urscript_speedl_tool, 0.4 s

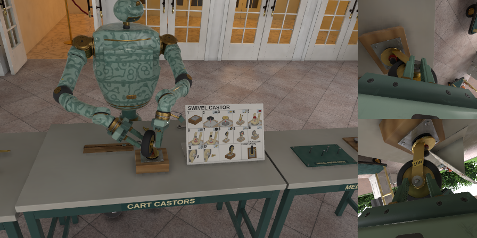R -137 738 1039, 84 53 -12, 23 -14 96, 42. L -51 736 1021, -11 93 -35, -21 -37 -91, 15. Base. Camera 902, 3 50 86, 100 -6 0

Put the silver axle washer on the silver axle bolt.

speedl(in_tool([0.043, 0.002, -0.062, 0.00, 0.01, -0.04]), a=5) # right
rq_move(159) # right
speedl(in_tool([0.000, 0.000, 0.000, 0.00, 0.00, 0.00]), a=5) # left
rq_move(255) # left
set_base([0.000, 0.000, 0.000])
